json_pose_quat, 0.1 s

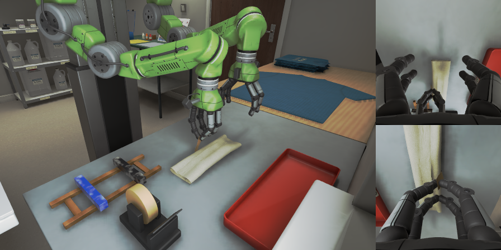R 480 5 74, 0 -1 -100, -100 0 0, 0, tips 19 -6 148, 18 8 148, -18 6 147, -18 -4 147. L 497 167 125, 0 0 -100, 100 1 0, 95, tips 19 55 146, 18 -56 146, -18 -55 147, -18 55 146. Base. Camera 849 -459 425, -60 64 -48, 72 69 1
{"right": {"position": [0.480, 0.005, 0.074], "rotation": [0.003, 0.707, -0.707, 0.001], "gripper": 0.000, "thumb": [0.019, -0.006, 0.148], "index": [0.018, 0.008, 0.148], "middle": [-0.018, 0.006, 0.147], "ring": [-0.018, -0.004, 0.147]}, "left": {"position": [0.497, 0.167, 0.125], "rotation": [0.000, 0.705, 0.709, 0.000], "gripper": 0.095, "thumb": [0.019, 0.055, 0.146], "index": [0.018, -0.056, 0.146], "middle": [-0.018, -0.055, 0.147], "ring": [-0.018, 0.055, 0.146]}, "base": [0.000, 0.000, 0.000]}

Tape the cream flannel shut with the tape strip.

{"right": {"position": [0.494, 0.005, 0.068], "rotation": [0.001, 0.707, -0.707, 0.002], "thumb": [0.019, 0.015, 0.137], "index": [0.018, -0.020, 0.132], "middle": [-0.018, -0.020, 0.132], "ring": [-0.018, 0.023, 0.131]}, "left": {"index": [0.018, -0.056, 0.147], "middle": [-0.018, -0.056, 0.146], "ring": [-0.018, 0.056, 0.146]}}
